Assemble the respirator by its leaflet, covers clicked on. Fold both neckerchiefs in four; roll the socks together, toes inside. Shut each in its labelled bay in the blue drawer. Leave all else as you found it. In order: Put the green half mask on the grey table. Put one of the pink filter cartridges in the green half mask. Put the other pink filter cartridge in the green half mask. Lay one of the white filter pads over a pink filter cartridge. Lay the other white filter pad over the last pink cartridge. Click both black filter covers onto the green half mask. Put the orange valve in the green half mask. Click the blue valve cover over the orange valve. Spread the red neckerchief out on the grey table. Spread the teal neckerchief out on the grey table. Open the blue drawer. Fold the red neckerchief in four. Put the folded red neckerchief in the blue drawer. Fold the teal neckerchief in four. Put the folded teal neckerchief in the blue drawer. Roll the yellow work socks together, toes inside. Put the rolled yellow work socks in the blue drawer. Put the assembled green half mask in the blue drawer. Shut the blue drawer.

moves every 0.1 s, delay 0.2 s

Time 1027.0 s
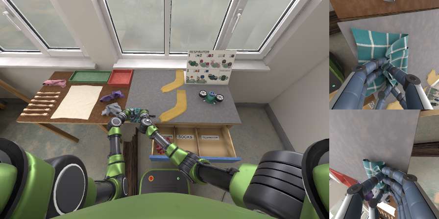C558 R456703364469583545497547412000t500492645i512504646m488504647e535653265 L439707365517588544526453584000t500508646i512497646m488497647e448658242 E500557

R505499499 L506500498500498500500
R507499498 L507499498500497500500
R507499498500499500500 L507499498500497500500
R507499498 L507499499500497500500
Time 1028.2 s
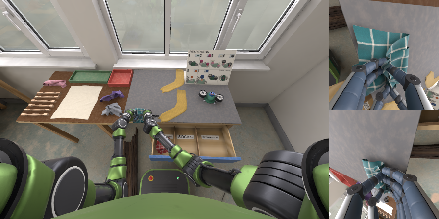C558 R461703363467583544501547412000t500492645i512504646m488504647e540654262 L444707364513588545518453586000t500508646i512497646m488497647e449658239 E500557

R504499499 L504499499
hold
hold
hold
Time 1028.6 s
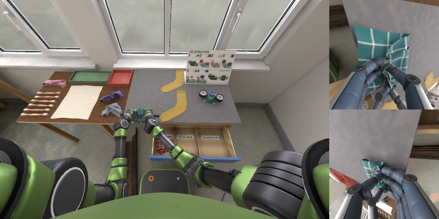C558 R462703363467583544502547412000t500492645i512504646m488504647e541655261 L445707364513588545517453587000t500508646i512497646m488497647e449658238 E500557

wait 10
R501499498 L500500498
R500499497 L500500497500501500500
R500499495 L500500495
R500499494 L500499494500502500500
R500499494500501500500 L500499493500502500500
R500499493 L500500493500502500500
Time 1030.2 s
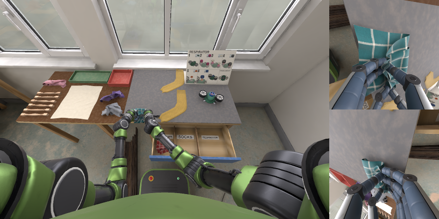C558 R462703362467583544502547412000t500492645i512504646m488504647e542655261 L445707363513588545517453587000t500508646i512497646m488497647e449658237 E500557

R500499493 L500500493500502500500
R500499493500501501500 L499500494500503500500
R500499493 L499499493
R499499493 L500499494500503500500
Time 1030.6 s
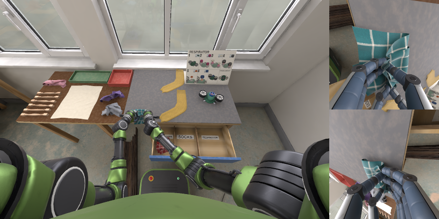C558 R462703360467583544501547412000t500492645i512504646m488504647e542655260 L445707361514588545519453586000t500508646i512497646m488497647e449658236 E500557

R500500493500501500500 L500500494
R500500494 L500500494500502501500
R500500495 L500500495
R500499496 L500500496500501500500
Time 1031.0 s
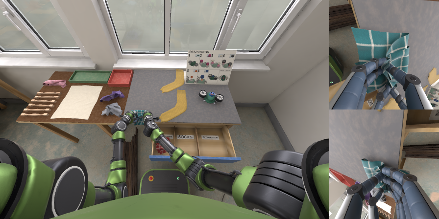C558 R462703358467583544500547412000t500492645i512504646m488504647e543655259 L445707359516588544522453586000t500508646i512497646m488497647e449658235 E500557

L500500497500501500500
hold
hold
hold
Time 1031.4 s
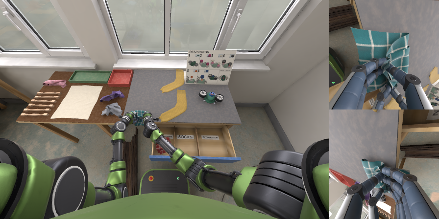C558 R462703357467583545499547412000t500492645i512504646m488504647e543655258 L445707358516588544523453585000t500508646i512497646m488497647e450657234 E500557

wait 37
R501497500 L501496500
R501493501 L501492501
R501490502499501500500 L501487502
R502487503 L501484503
R502485504 L501481504499500500500
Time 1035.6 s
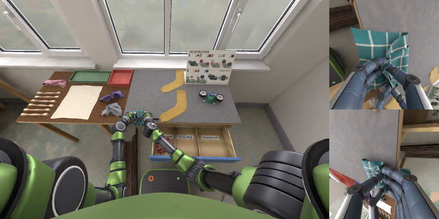C558 R462702358467583544499547412000t500492645i512504646m488504647e543655258 L445706358516588544523453585000t500508646i512497646m488497647e450658234 E500557

R502484504499500499500 L501480505
R502485507498500500500 L502482507498500501500
R503487510497500500500 L502484510497500501500
R503488513497499500500 L503486512496499501500
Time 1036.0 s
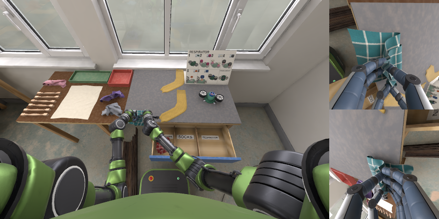C558 R463697359468584543499545411000t500492645i512504646m488504647e542655259 L445699360516589543524454586000t500508646i512497646m488497647e449658236 E500557

R503488513496499500500 L503486514496499500500
R503489513496499500500 L503486514496499500500
R503489513496499500500 L503486513496499500500
R503490514496499500500 L503488514496498501500
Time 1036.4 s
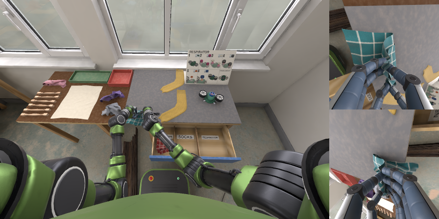C558 R463693363468586540500542409000t500492645i512504646m488504647e540654263 L445695364515591539523458588000t500508646i512497646m488497647e448658242 E500557

R504491515496499500500 L503489514496498501500
R503493516496498500500 L503492516496498501500
R504496517496497501500 L504494516496498500500
R504497517496497501500 L504496517496498500500
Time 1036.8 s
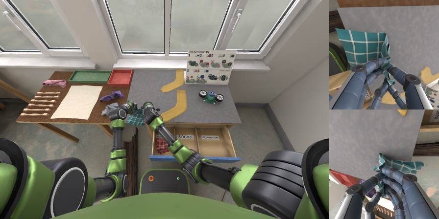C558 R464690369467588534501537407000t500492645i512504646m488503647e538653267 L446691370513593535521463590000t500508646i512497646m488497647e447658249 E500557

R504497517496497501500 L504495517496498500500
R503497517496497501500 L503496517496498500500
R504497517496496501500 L504496517496498500500
R504500517497497501500 L504499516497498500500
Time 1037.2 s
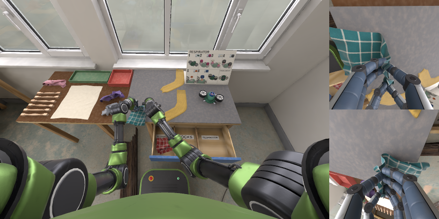C558 R465690374465589529504533406000t500492645i512504646m488503647e537650273 L447690375513594531519467592000t500508646i512497646m488497647e446657257 E500557

R504502516497498501500 L504501516497498501500
R504505515 L503505515497498501500
R504507514498499500500 L503506515498498501500
R504508514498500500500 L503508514498498500500
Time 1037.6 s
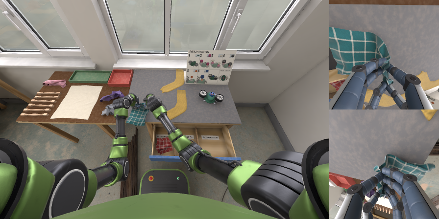C558 R466690380464590524507529404000t500492645i512504646m488504647e535648278 L448691380512596527517471594000t500508646i512497646m488497647e446655264 E500557

R503508514498500501500 L504508514498497500500
R503509514498500501500 L503509514498497501500
R503509514498500501500 L503509514498498501500
R503511512498500500500 L502511511498499501500
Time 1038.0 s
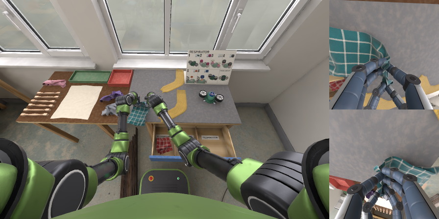C558 R466693385463590522507526404000t500492645i512504646m488503647e534646283 L449694386511596525515474595000t500508646i512497646m488497647e446654270 E500557

R502513509498500500500 L502512509498499500500
R502515507498500500500 L502514507
R502515506 L502514506499500500500
R502514505499500500500 L502513505499500500500
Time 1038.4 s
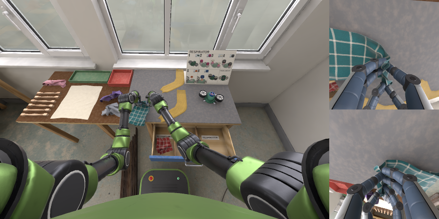C558 R467698389463591519507524403000t500492645i512504646m488503647e533643287 L449698389510597522513477596000t500508646i512497646m488497647e446652274 E500557

R502513504499500500500 L502512505499500501500
R501510504499500500500 L501510504499500501500
R501507503499500500500 L501507503
R501504501 L501504501499500500500
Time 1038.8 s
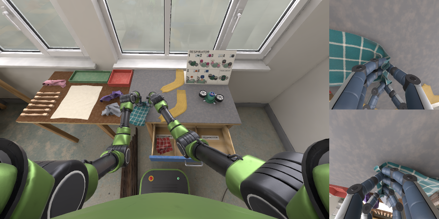C558 R467703391463591518507522403000t500492645i512504646m488503647e532641290 L450703392510597521513478597000t500508646i512497646m488497647e446651277 E500557

hold
hold
L500499499
hold
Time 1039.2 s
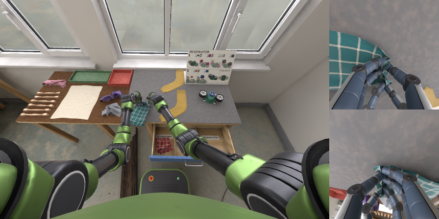C558 R468704392463591517507521403000t500492645i512504646m488503647e531640291 L450704392510598520513479597000t500508646i512497646m488497647e446651277 E500557

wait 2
L501499500t500472484m500522488
L501499501t500482490i500510494m500512493
L501499502t500503497i500491499m500493498
L501499502t500517499i500479500m500479499
L501499503t500520500i500477501m500477500
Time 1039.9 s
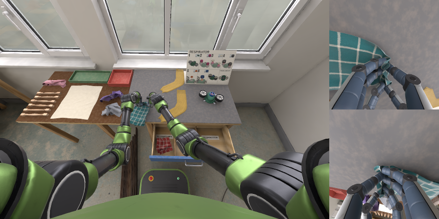C558 R468704392463591517507521403000t500492645i512504646m488503647e531640291 L450704393510598520513479597000t500508646i512496646m488496647e446650278 E500557

hold
L501499502t500507500i500492500m500492500
L501499502t500501500i500498500m500498500
L500499502
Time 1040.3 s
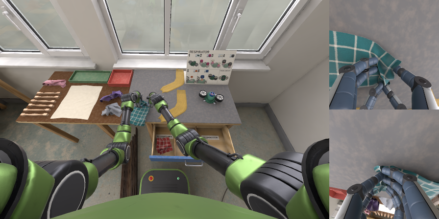C558 R468704392463591517507521403000t500492645i512504646m488503647e531640291 L450704394510598520513479597035t500527645i512475646m488475647e446650279 E500557

L500499502t500498500i500502500m500502500
L500499502t500495499i500505499m500505499
L501499503t500492498i500507499m500507499
Lt500494499i500505499m500505499
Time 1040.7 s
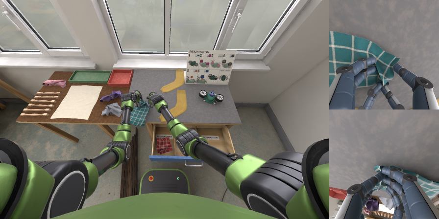C558 R467704392463591517507521403000t500492645i512504646m488503647e531640291 L450704395510598520513479597034t500526645i512475646m488475646e446649280 E500557

L501499502t500497500
Li500501500m500501500
L501499501t500501501
Li500500501m500500501
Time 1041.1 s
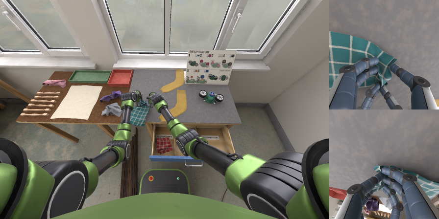C558 R468704392463591517507521403000t500492645i512504646m488503647e531640291 L450704396510598519513479597023t500520644i512480645m488480645e446649281 E500557

hold
hold
hold
L499491498501500500500
L498482497502500500500
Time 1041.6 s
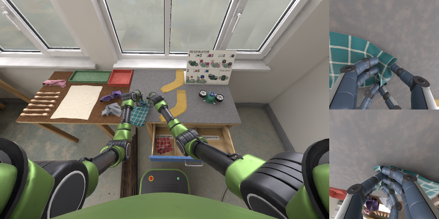C558 R468704392463591517507521403000t500492645i512504646m488503647e531640291 L450705396510598520513479597024t500521645i512480646m488480646e446649281 E500557

L495472494504500500500
L492467489505500499500t500505500i500496500m500496500
L488470479507500499500t500506500i500494500m500494500
L484477469509501498500
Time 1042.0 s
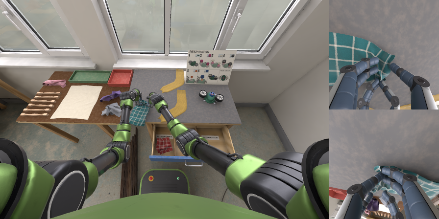C558 R468704392463591517507521403000t500492645i512504646m488503647e531640291 L448696394510596524513475596028t500523645i512478646m488478646e446650278 E500557

L481485462511501498500
L480490459512501498500
L479494457513501498500
L480496457513501498500
